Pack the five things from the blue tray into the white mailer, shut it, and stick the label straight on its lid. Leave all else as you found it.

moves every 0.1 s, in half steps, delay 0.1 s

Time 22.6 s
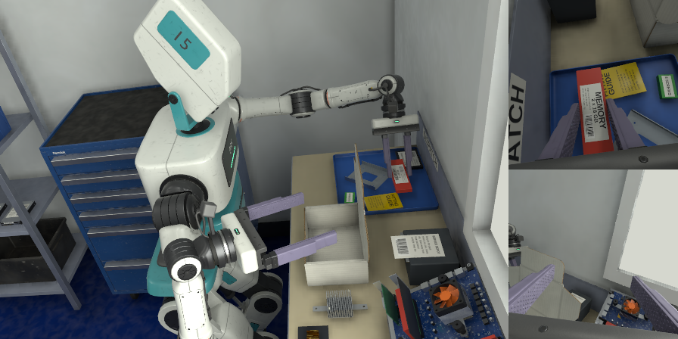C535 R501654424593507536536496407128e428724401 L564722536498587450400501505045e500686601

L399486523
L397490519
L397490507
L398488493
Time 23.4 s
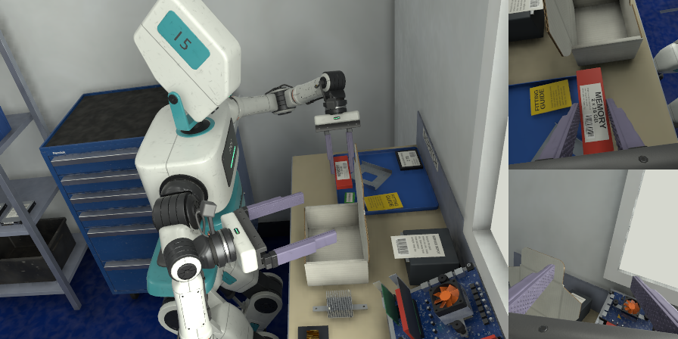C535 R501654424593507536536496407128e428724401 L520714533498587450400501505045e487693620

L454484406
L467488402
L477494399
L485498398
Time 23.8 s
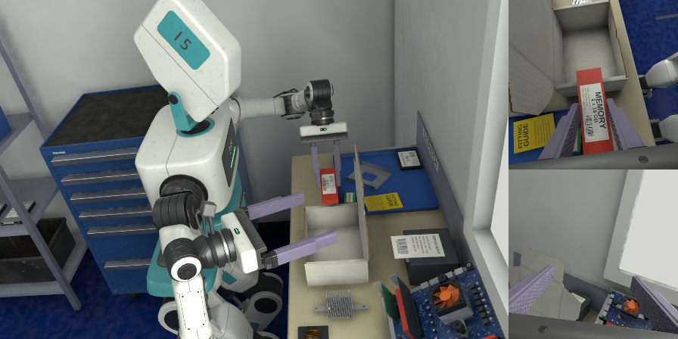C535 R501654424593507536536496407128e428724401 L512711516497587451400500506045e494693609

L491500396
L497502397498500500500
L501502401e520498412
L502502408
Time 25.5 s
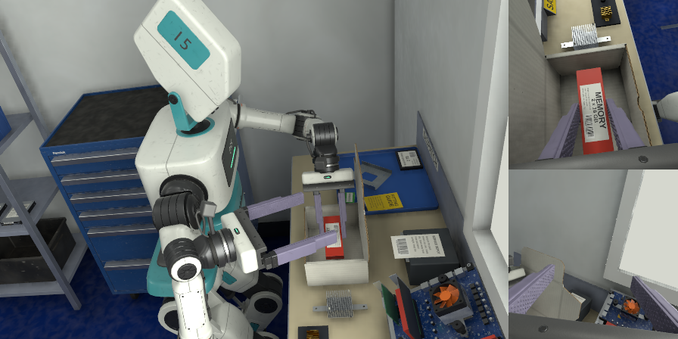C535 R501654424593507536536496407128e428724401 L509726477497587450400500506045e501698579

L500546500
L500532500500500500511
L500516500
hold
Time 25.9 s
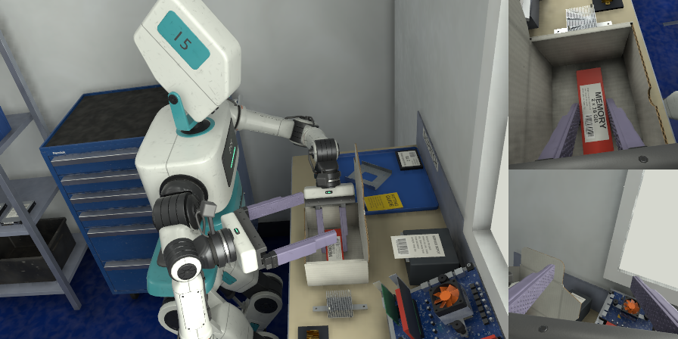C535 R501654424593507536536496407128e428724401 L509735477497587450400500506045e500701580

hold
hold
hold
L500472500
L500442502
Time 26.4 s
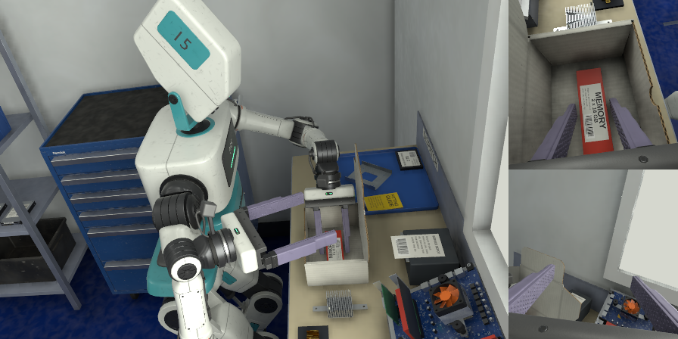C535 R501654424593507536536496407128e428724401 L509735477497587450400500506056e499702580

L496420514500494500500
L489414529500488500540e513466507
L484422553500478500540e507474529
L478440572500470500540e499482544
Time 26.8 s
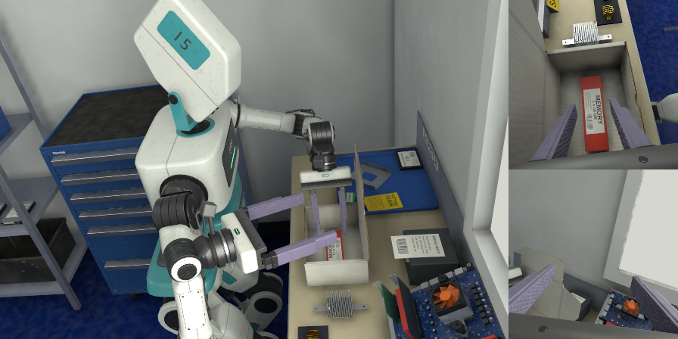C535 R501654424593507536536496407128e428724401 L508717481501586450400500500057e503694583

L475454582500464500540e494488556
L475466582502464502523e494486558
L483474583502464502500e492482557
L491478583502464500500e489474565
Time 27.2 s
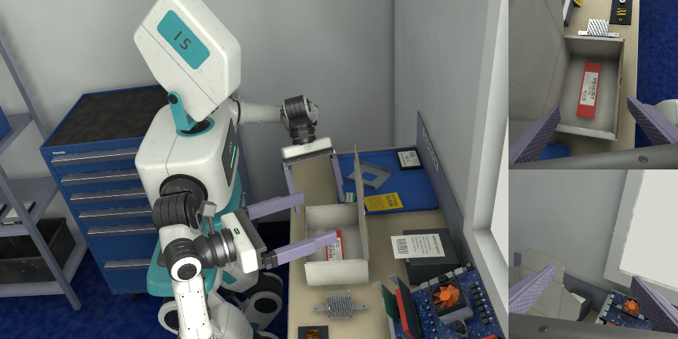C535 R501654424593507536536496407128e428724401 L503707499514586451404500473112e501690595

L505484581502464500500e484466571
L521490579502464502500e478472570
L538498577500464502500
L554504576500464500500
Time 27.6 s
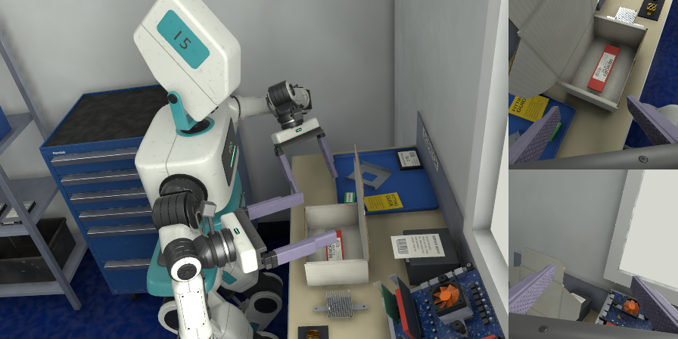C535 R501654424593507536536496407128e428724401 L505704516526586457415500448112e496685610

L571510572502466500500
L583514566502468500500
L590516560500470500500
L592520556500470500500
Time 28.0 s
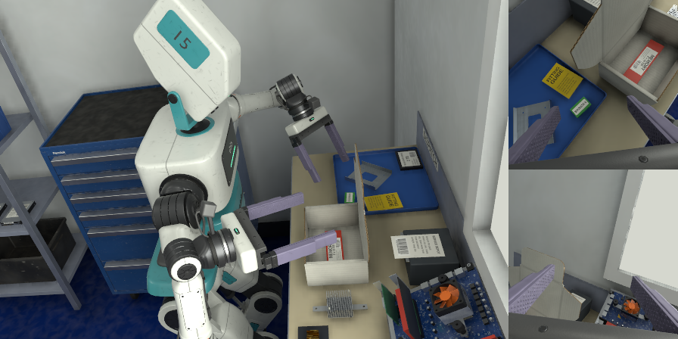C535 R501654424593507536536496407128e428724401 L521706531536587465430500428112e489686620

L593520552500472500500
L593522551502472498500
L593520552502472498500
L593520554500472498500
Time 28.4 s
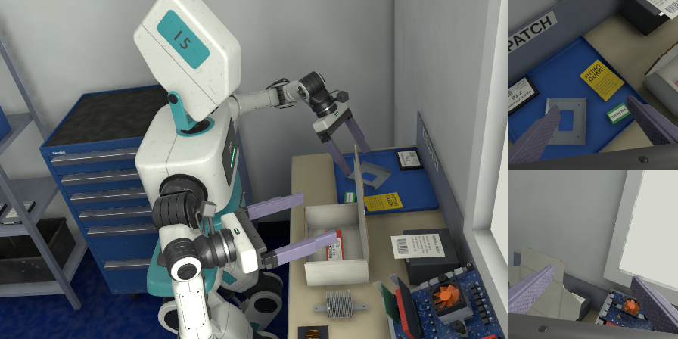C535 R501654424593507536536496407128e428724401 L539710542541587472445500416112e487687622

L592520556500470498500
L590520556500470498500
L588518556500470498500
L588516558500468498500
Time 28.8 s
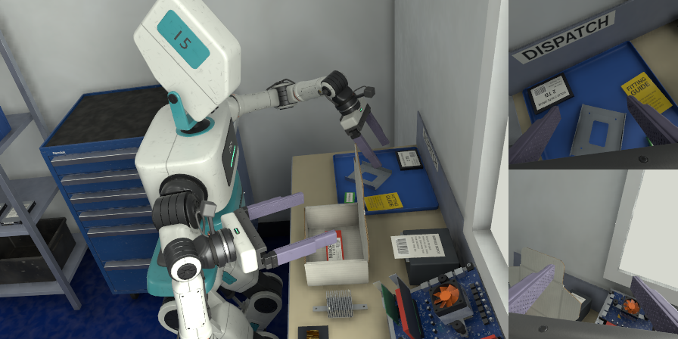C535 R501654424593507536536496407128e428724401 L562716556547587484467500406112e488687621

L586516560500468498500
L580516555500470498500
L562512543500476498500
L539506526500484498500
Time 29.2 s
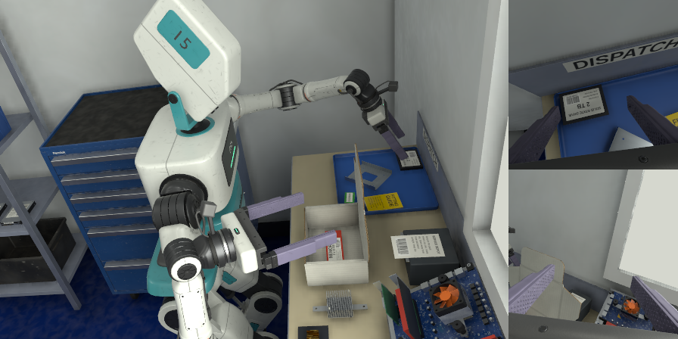C535 R501654424593507536536496407128e428724401 L579719568549587494489500401112e492687617

L519502512500492498500
hold
hold
hold
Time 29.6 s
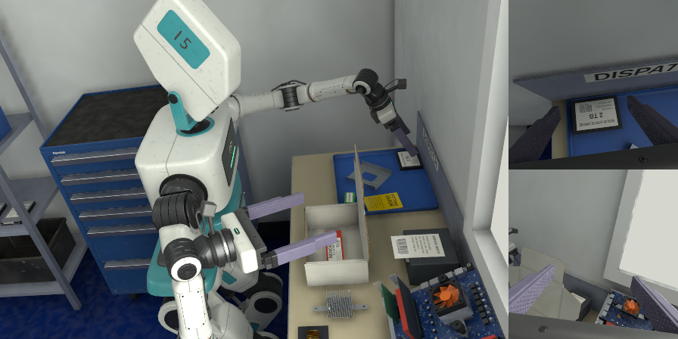C535 R501654424593507536536496407128e428724401 L583720571550587497495500400112e492687616

L502514498500500500460
L504528498500500500460
L504534498500500500460
L504532500
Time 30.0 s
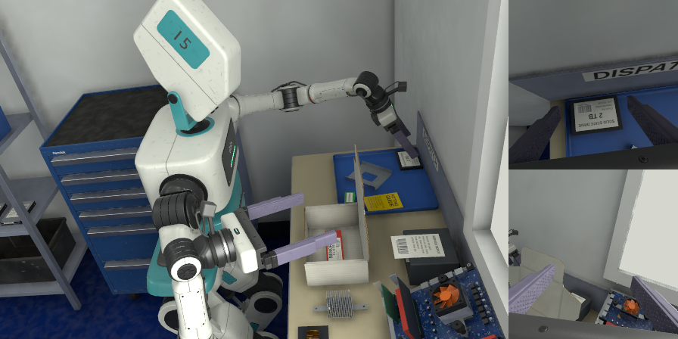C535 R501654424593507536536496407128e428724401 L583724571550587497495500400112e492689615

L504532500
L502532500500500500468
L500530500
L500526498
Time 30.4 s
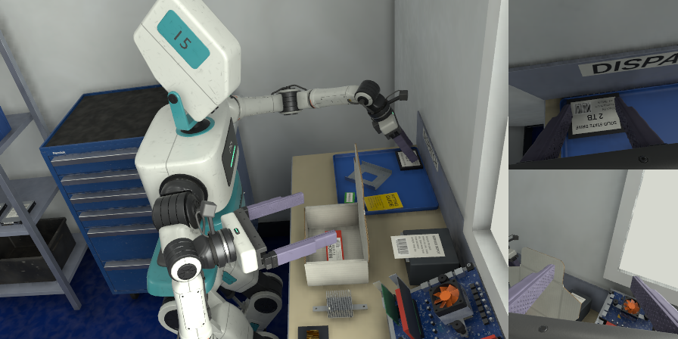C535 R501654424593507536536496407128e428724401 L584730571550587497495500400072e491691615

L497516492
L494508485
L490508483
L490504483
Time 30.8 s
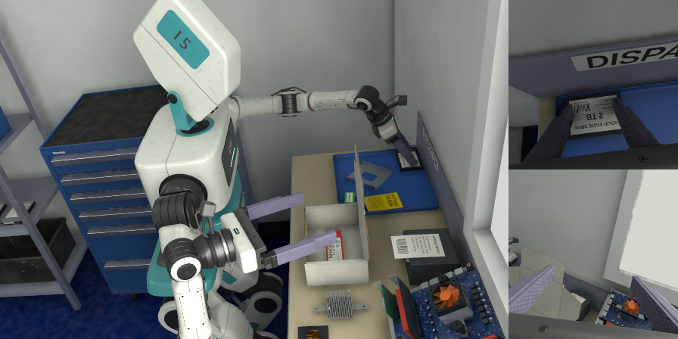C535 R500654424593507536536496407128e428724401 L584733569551586497495500400066e491692615

L493488487
L497470494500502502540
L500460498500502500540
L500466500500500500540
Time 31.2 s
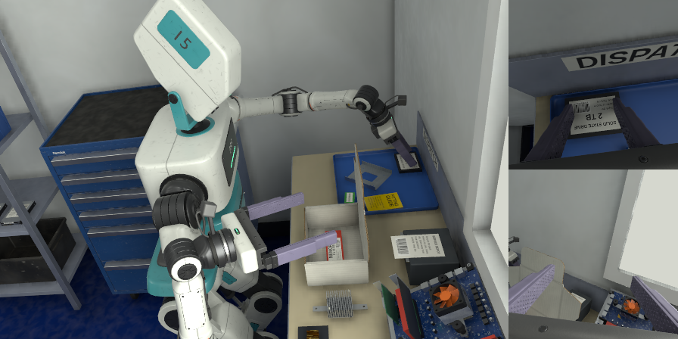C535 R501654424593507536536496407128e428724401 L582730567550587497494500400066e492691614

L500480498500500500538
hold
hold
hold
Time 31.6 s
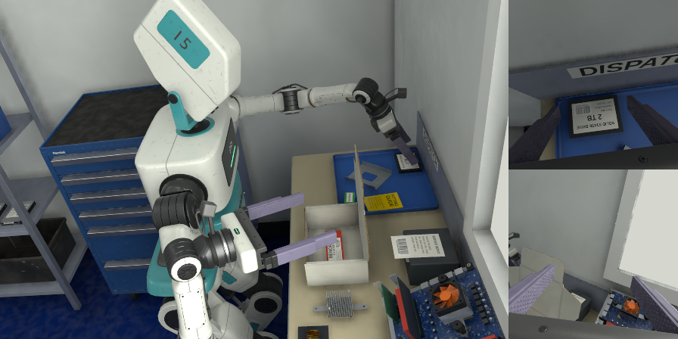C535 R501654424593507536536496407128e428724401 L582725567550587497494500400112e493689614

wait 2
L498524502
L496544504
L496548504
L498536502
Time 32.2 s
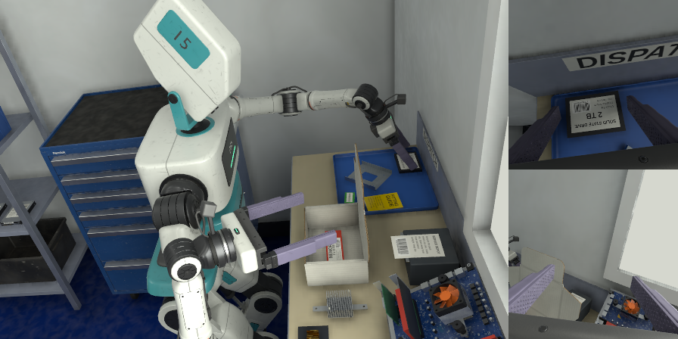C535 R501654424593507536536496407128e428724401 L581732567550587497494500400112e491692615

L500520502
hold
L500500500
L500500500500500500496
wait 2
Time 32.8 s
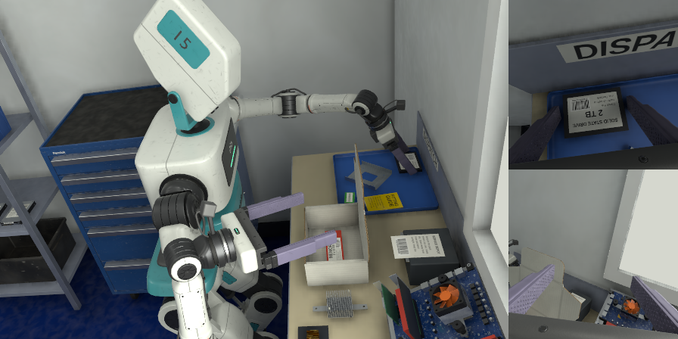C535 R501654424593507536536496407128e428724401 L581735568550586497494500400112e490693615

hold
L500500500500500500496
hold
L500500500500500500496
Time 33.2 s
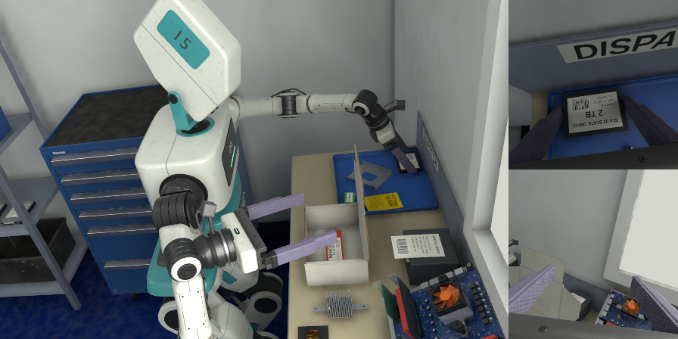C535 R501654424593507536536496407128e428724401 L581735568550586497494500400104e490693615

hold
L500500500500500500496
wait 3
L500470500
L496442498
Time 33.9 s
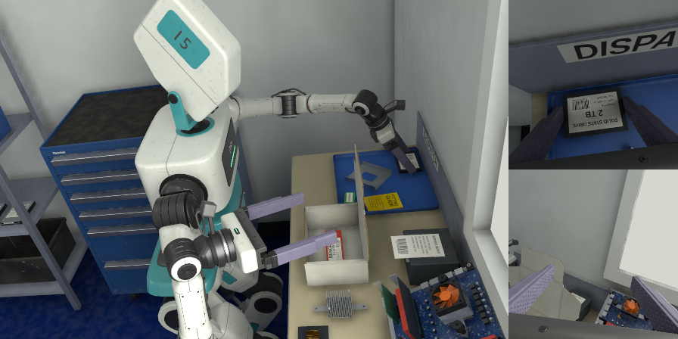C535 R501654424593507536536496407128e428724401 L581735568550587497494500400100e491692615

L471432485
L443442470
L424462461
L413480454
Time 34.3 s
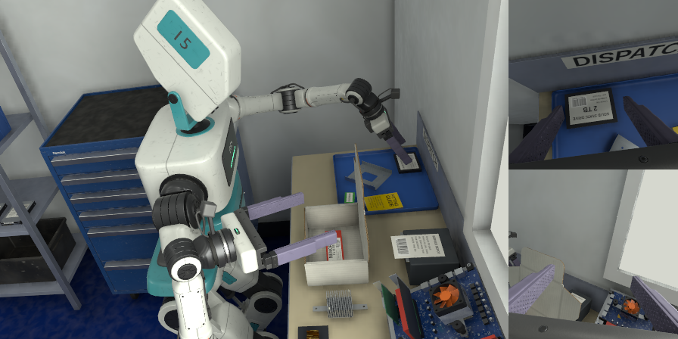C535 R501654424593507536536496407128e428724401 L573721563551586497494500400096e491689617

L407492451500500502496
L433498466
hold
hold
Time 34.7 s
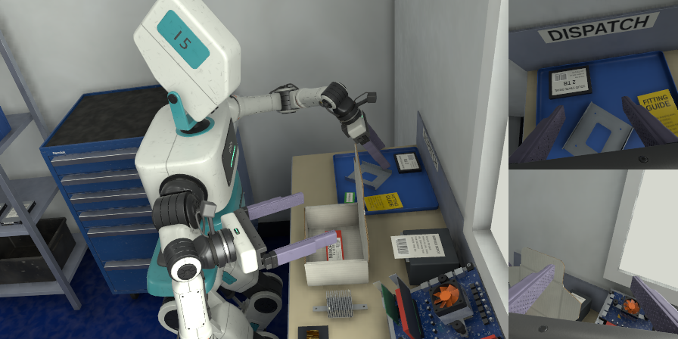C535 R500654424593507536536496407128e428724401 L557719555551586497494500400092e490690618

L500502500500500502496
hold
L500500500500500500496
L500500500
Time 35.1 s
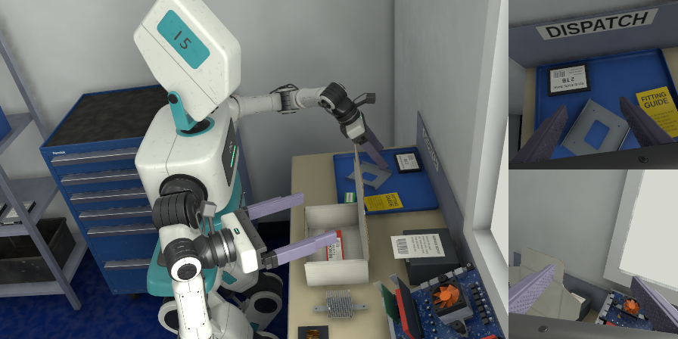C535 R501654424593507536536496407128e428724401 L557719555550587497494500400088e490690618

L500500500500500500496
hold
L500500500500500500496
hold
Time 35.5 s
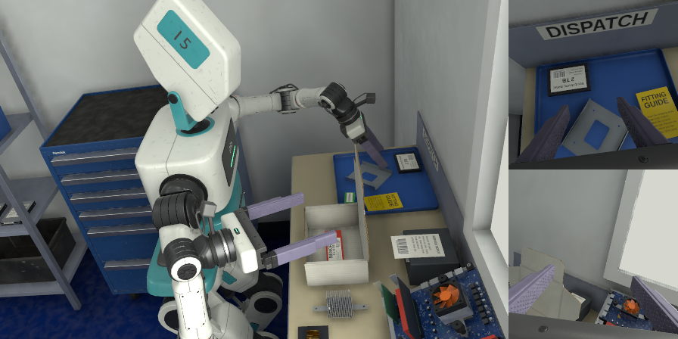C535 R501654424593507536536496407128e428724401 L557719555550587497494500400080e490690618

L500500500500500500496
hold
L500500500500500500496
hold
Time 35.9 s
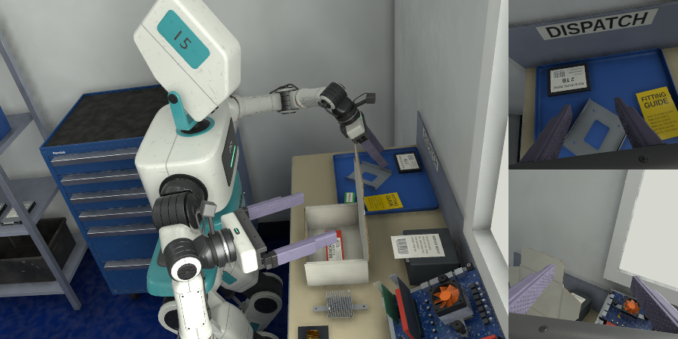C535 R501654424593507536536496407128e428724401 L557719555550587497494500400068e490690618

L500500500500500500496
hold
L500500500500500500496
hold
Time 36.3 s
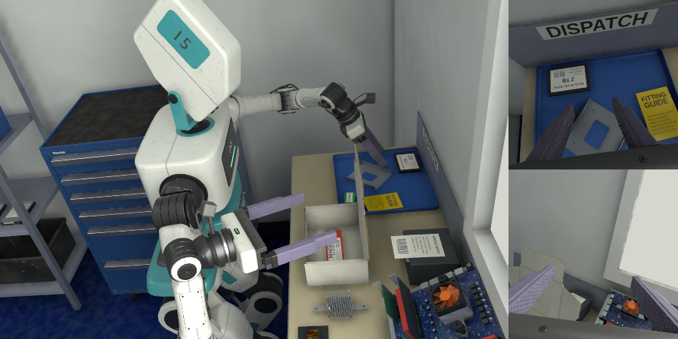C535 R501654424593507536536496407128e428724401 L557719555550587497494500400064e490690618

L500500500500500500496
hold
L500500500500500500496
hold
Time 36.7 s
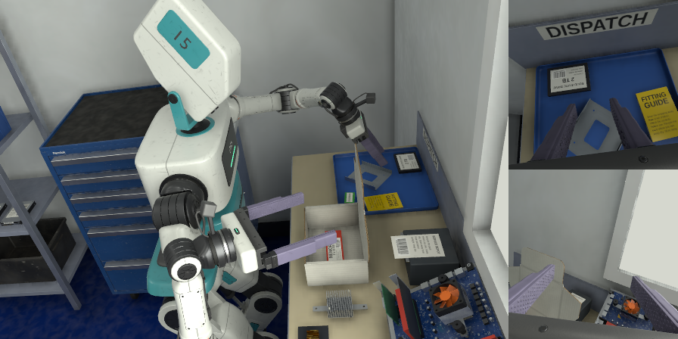C535 R501654424593507536536496407128e428724401 L557719555550587497494500400056e490690618

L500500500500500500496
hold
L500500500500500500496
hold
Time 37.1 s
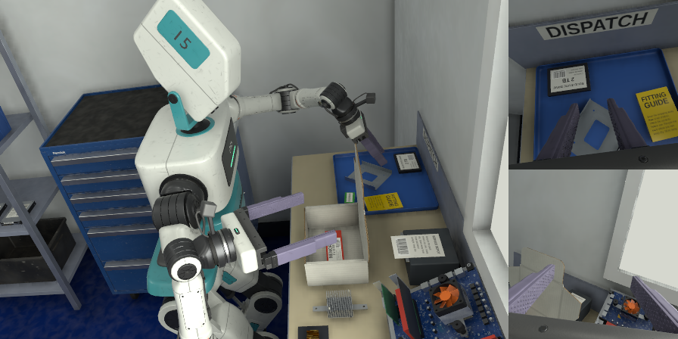C535 R501654424593507536536496407128e428724401 L557719555550587497494500400048e490690618

L500500500500500500496
L510500505500500500540
L536502518500500500540
L563502533500500500540
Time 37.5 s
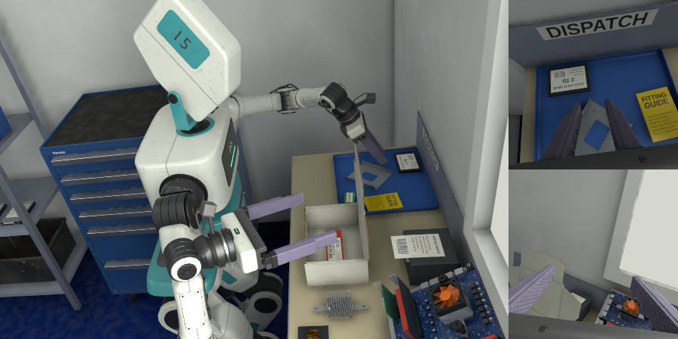C535 R501654424593507536536496407128e428724401 L559719556550587497494500400040e490690618

L582502543500500500540
L586500544500498500540
L572502536500498498531
L550502524500500498500
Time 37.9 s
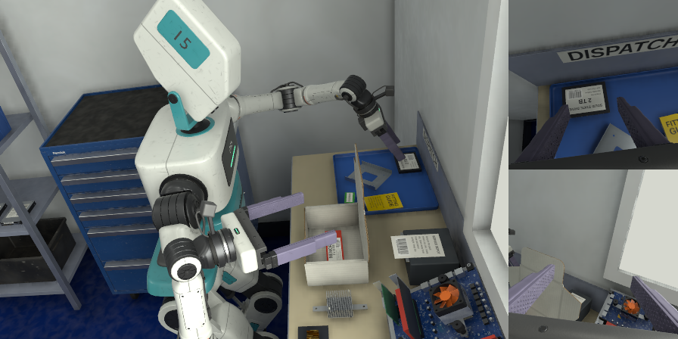C535 R501654424593507536536496407128e428724401 L576720565549587498495500400090e493687615

L525500513
hold
hold
hold
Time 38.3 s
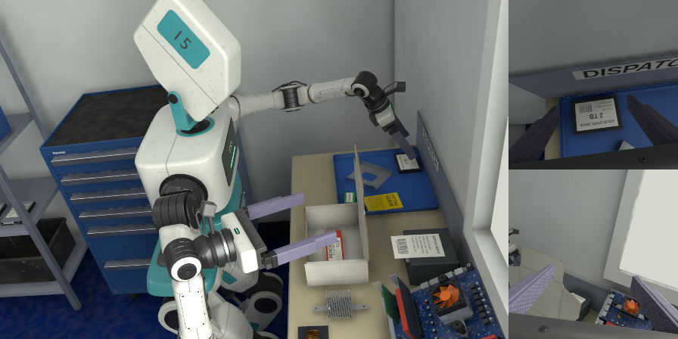C535 R501654424593507536536496407128e428724401 L581720567550587497495500400112e493687614

hold
hold
L500522500
L500544500
L502554500
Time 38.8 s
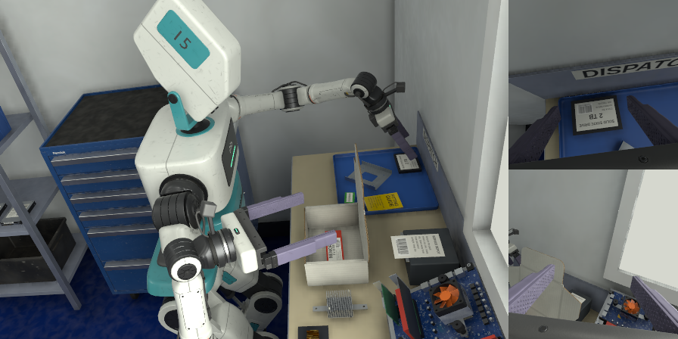C535 R501654424593507536536496407128e428724401 L581723567550587498495500400112e492689615

L502552500
L500544500
L500532500
L500516500
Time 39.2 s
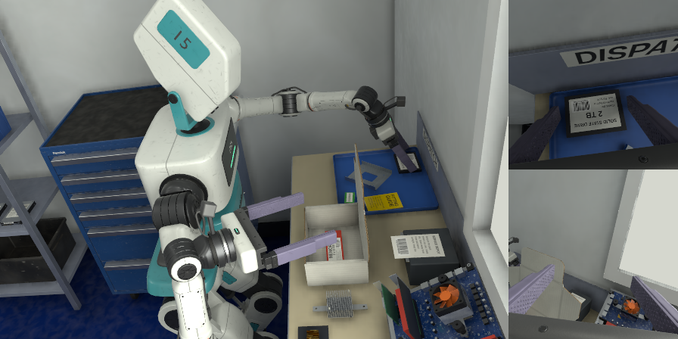C535 R501654424593507536536496407128e428724401 L581733567550587498495500400112e491693615

L500506500
hold
L500500500500500500495
hold
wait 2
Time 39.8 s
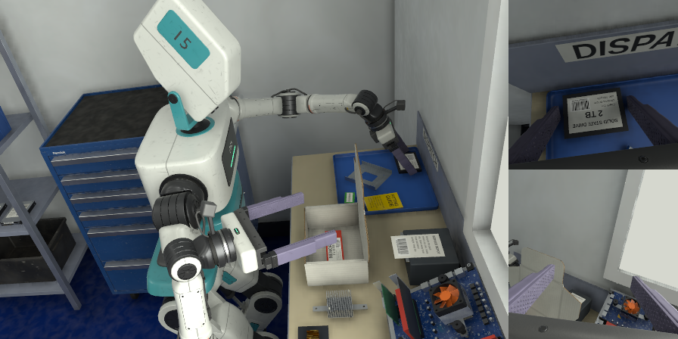C535 R501654424593507536536496407128e428724401 L581735567550587498495500400112e490693615

L500500500500500500495
hold
L500500500500500500495
hold
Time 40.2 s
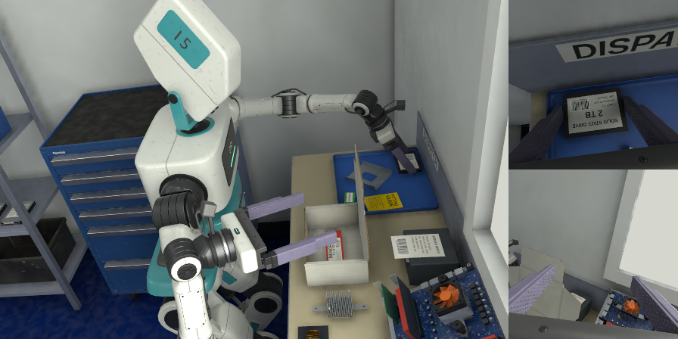C535 R501654424593507536536496407128e428724401 L581735567550587498495500400102e490693615

L500500500500500500495
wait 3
L500472500
L494444497
L471432485
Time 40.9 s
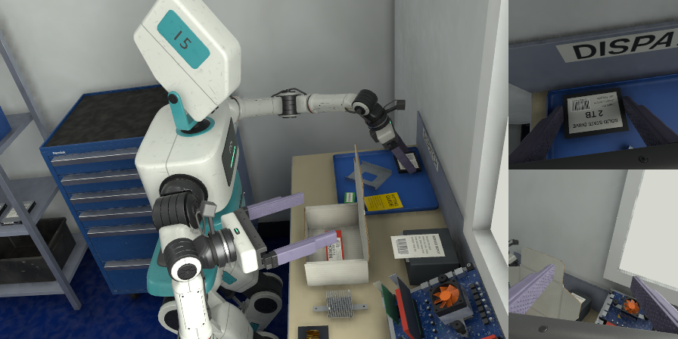C535 R501654424593507536536496407128e428724401 L581733567550587498495500400100e491692615

L445438472
L424456461
L412476456
L407490451
